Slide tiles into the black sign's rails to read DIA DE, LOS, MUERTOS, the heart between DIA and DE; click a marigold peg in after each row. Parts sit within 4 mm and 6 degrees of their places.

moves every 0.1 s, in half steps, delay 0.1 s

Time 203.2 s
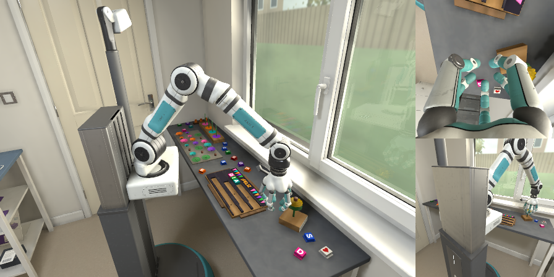C525 R559657429500600500594500465039t500473647i526491647m516522647r484522646l474491647e480534454

R561538406500448500500
R575548406499444498500
R586550421499450498500
R591546439499462498500
R587544455499476498500
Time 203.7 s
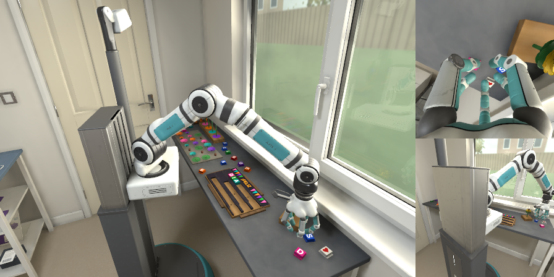C525 R576668406499600501599500510039t500473647i526491647m516522647r484522646l474491647e496553440

R581544467499488498500
R561536480
R534524492497498499500
R513510499
hold
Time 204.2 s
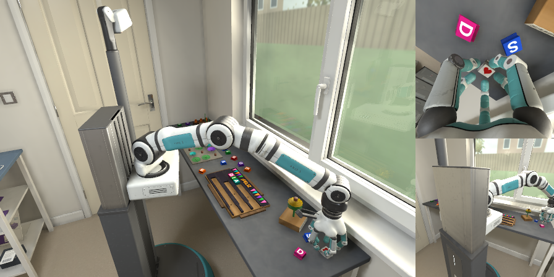C525 R595679397499600500597501523039t500473647i526491647m516522647r484522646l474491647e508578435

hold
hold
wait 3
R499498503
hold
hold
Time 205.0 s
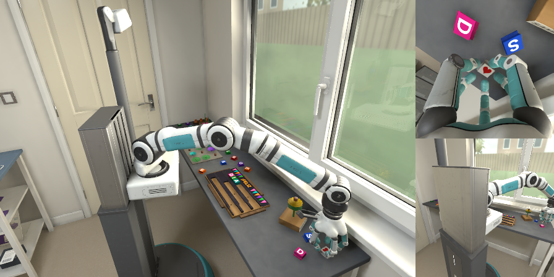C525 R596679397500600500597500523039t500473647i526491647m516522647r484522646l474491647e508579435

hold
R502498499502506499500
R508502499502510499500
R510514498499510498500
R509524500499508498500
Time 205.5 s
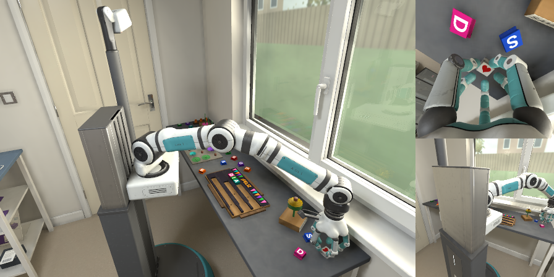C525 R597680397500600501598500518039t500473647i526491647m516522647r484522646l474491647e509581435

R504522500500504500500
R498516501
hold
R498500501
hold
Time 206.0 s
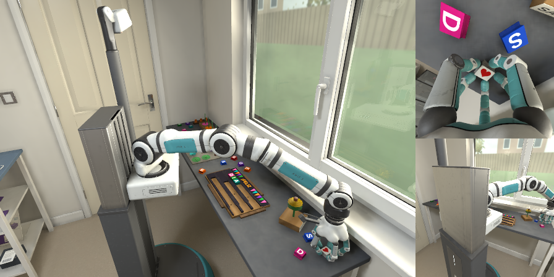C525 R598685397500600500599500515039t500473647i526491647m516522647r484522646l474491647e510586435

hold
Rt500502500i498501500m499499500r501499500l501501500
R496500502t500505500i495502500m497496500r502496500l505502500
Rt500505500
Rt500505500i495502500m497496500r503496500l505501500
Rt500501500i496501500m499500500r503496500l505501500
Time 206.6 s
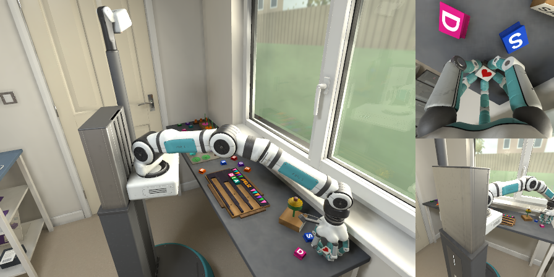C525 R598685397500600500599500515033t500476647i522493647m515520647r485520647l477493647e510586435

R498496501500502500500t500503498i496501498m497496498r502497498l504501498
R498488501500506500500t500506497i492503496m494492496r505494496l508502496
R494476502498512501500t500508496i489504494m493490494r506492494l510503494
R477456508498526501500m494491495
R458446514499540503500
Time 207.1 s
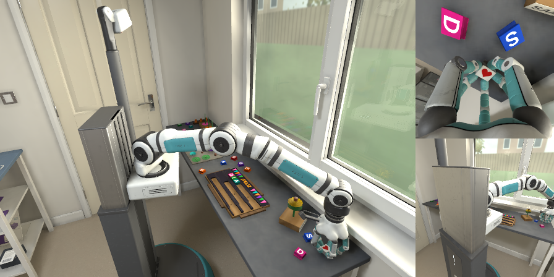C525 R597682397500600500600500508030t500478647i522493647m513519647r486519647l478493647e510584435

R433458521499548503500t500506497i491503495m496492496r505493496l509503495
R415480524497548503500i490503494r506492495
R400490526497550503500t500507497i489504494m495491495l510504495
R386496530497554503500
R378498536498558505500i489504495
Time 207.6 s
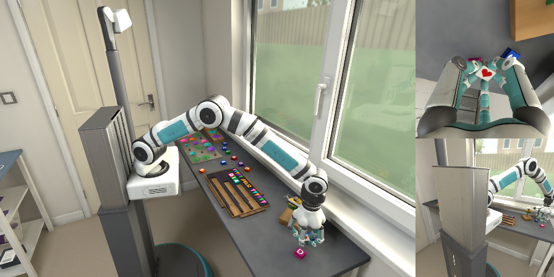C525 R576674403497600498593502462030t500478646i522493647m513519647r486519646l478493647e500559439

R384498548498560505500
R401498563495560504500
R424500581495562504500
R446500597495562504500
R467498615493562505500
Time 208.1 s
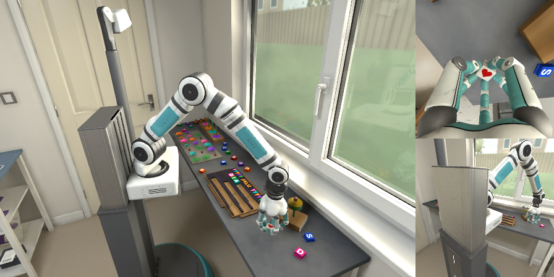C525 R549674421493600497557501418030t500478646i522493647m513519646r486519646l478493647e487541447

R482498628493560503500
R490498633494558502500
R492500626496550502500
R491504604498536501500
R491508574498520501500
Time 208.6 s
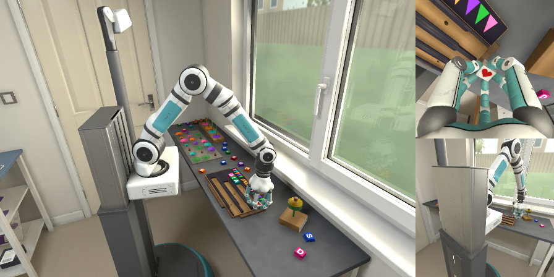C525 R545675455489599495509496400030t500478646i522493647m513519646r486519646l478493647e485536463

R494508537500508500500m496491496r505491495
R497506512
R496502502
hold
hold
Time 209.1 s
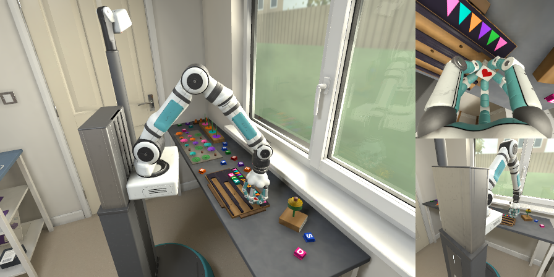C525 R544676463489599495503496400030t500478646i522493647m514519647r486519646l478493647e486536467

hold
hold
hold
R498500496
hold
hold
R499498498
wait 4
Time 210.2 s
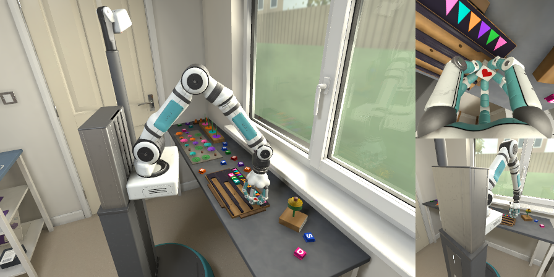C525 R544677462489599496503496400030t500478646i522493647m514519647r486519646l478493647e486536467

hold
R499506498501500497500
R499514498
R497516499501500497500
R499510498
R500506500503500497500
R502502499504500494500
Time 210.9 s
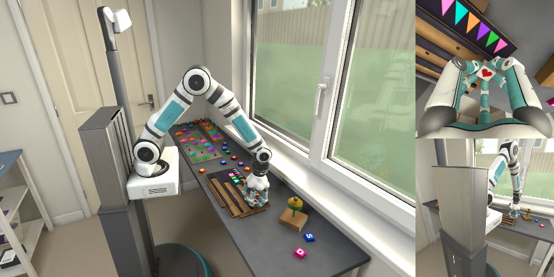C525 R545680462490599496503496400030t500478646i522493647m514519647r486519646l478493647e487537467

R499500498504500489500
R497500499505500487500t500506497i489505494m497490496r504490495
R497502497503500488500
R497502497502500490500
R497500499502500495500
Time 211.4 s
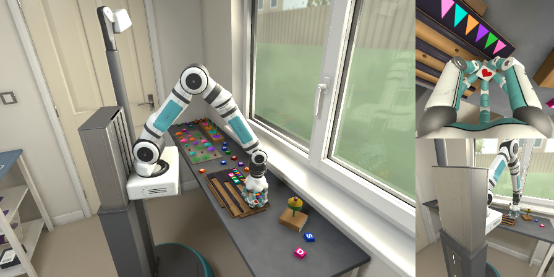C525 R545681462499600500503500400030t500478646i522493647m514519647r486519646l478493647e485536466

R497500499i490503495m494492495r506493496l509503495
Rt500505498i492503497m495494497r505495497l507502497
Ri491503496m495493496r505494497l508502497
Ri493502497m496494497r504495497l506502497
Rt500502499i498501499m499498499r501498499l502501499
R498498501t500499500i501500500m501500500r500501500l499500500
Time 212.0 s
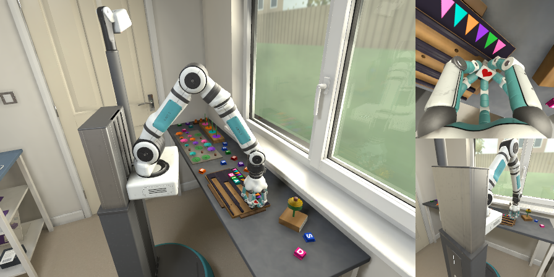C525 R545681462502600501503501400031t500478646i522493647m514519647r485519646l478493646e484535466

Rr499501500
Rt500499500i501499500m501500500l499499500
R497498499t500499500i501499500m501501500r499502500l498499500
R495498504503500501500t500497500i503499500m502502500r498502500l497499500
R491496519508500503500r499501500
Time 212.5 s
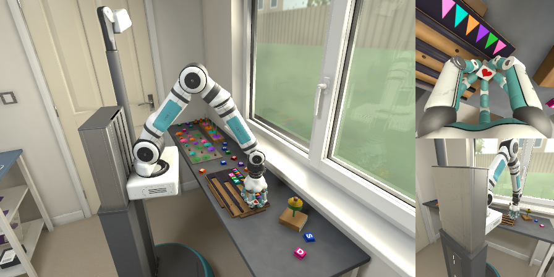C525 R545681463502600501503501400034t500476647i523492647m515521647r485520646l477493646e484535466

R484494538514500507500
R474492561519500509500r500501500
R469492579521500508500l499499500
R468494586516500506500m500500499
R466496587509500505500
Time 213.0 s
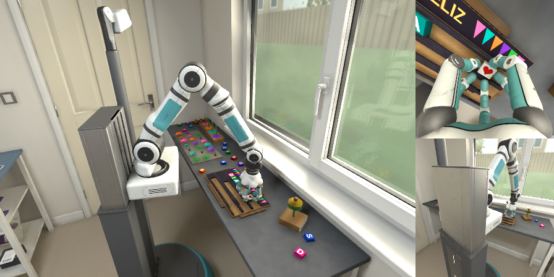C525 R539679476495599514503514401039t500473647i526491647m517522647r484521646l474492646e483534468

R467498584
R472498576
R476498556
R485498535
R493498518
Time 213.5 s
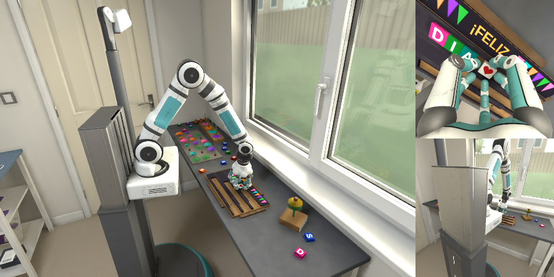C525 R532679498493598517502517401039t500473647i526491647m517522646r484522646l474491646e480533477

R495498509
R496498502502500499500
hold
hold
hold
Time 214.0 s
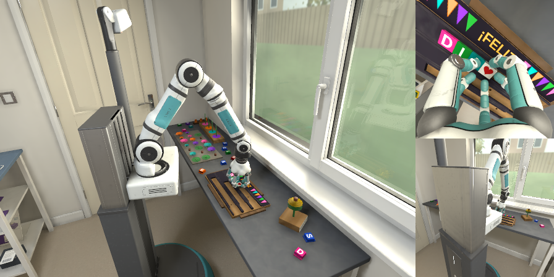C525 R531679501494598518502518402039t500473647i526491647m517522646r484522646l474491646e480532479

R498494496
R499488494500498500500
R506482478499494498500
R513482455498488496500
R518490422498478494500
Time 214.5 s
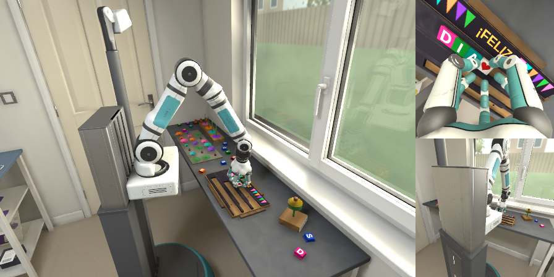C525 R532676498494598517506517402039t500473647i526491647m517522646r484522646l474491646e478531478

R526496395497470493500
R529498381495466493500
R527498377495464493500
R529500376495464493500
R533498376492464492500
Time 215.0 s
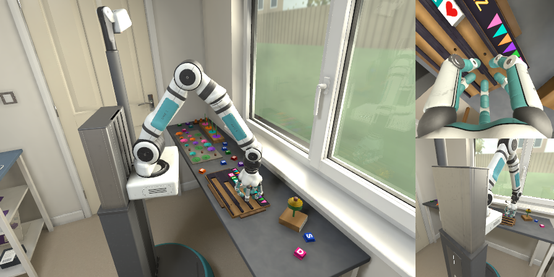C525 R539676468496599513536513407039t500473647i526491647m517522646r484522646l474491646e480532466

R538498381492464492500
R545498382493464494500
R553500385491464495500
R559500389491464495500
R562498392493464494500
